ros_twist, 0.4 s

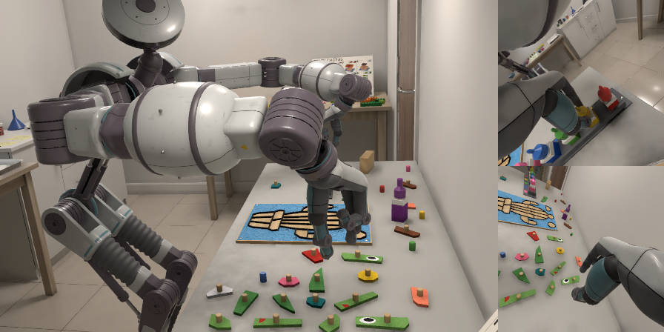R 743 -675 193, 0 0 -100, 62 78 0, 25, tips 21 26 154, 23 89 155, 9 54 93. L 672 269 97, 0 -1 -100, 97 -23 0, 11, tips 29 -37 153, 23 -80 155, 9 -56 78. Base. Camera 766 -1417 557, -21 93 -29, 98 20 -8

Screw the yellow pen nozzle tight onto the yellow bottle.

right_twist: {linear: {x: 0.000, y: 0.000, z: 0.000}, angular: {x: 0.00, y: 0.00, z: 0.00}}
right_gripper: {position: 0.025}
right_thumb: {thumb_x: 0.000, thumb_y: 0.000, thumb_z: 0.000}
right_index: {index_x: 0.000, index_y: 0.000, index_z: 0.000}
right_middle: {middle_x: 0.000, middle_y: 0.000, middle_z: 0.000}
left_twist: {linear: {x: 0.000, y: -0.001, z: 0.017}, angular: {x: 0.00, y: 0.00, z: -0.01}}
left_gripper: {position: 0.014}
left_thumb: {thumb_x: 0.002, thumb_y: 0.016, thumb_z: 0.003}
left_index: {index_x: -0.002, index_y: -0.017, index_z: 0.002}
left_middle: {middle_x: 0.000, middle_y: 0.000, middle_z: 0.000}
cmd_vel: {linear: {x: 0.000, y: 0.000}, angular: {z: 0.000}}
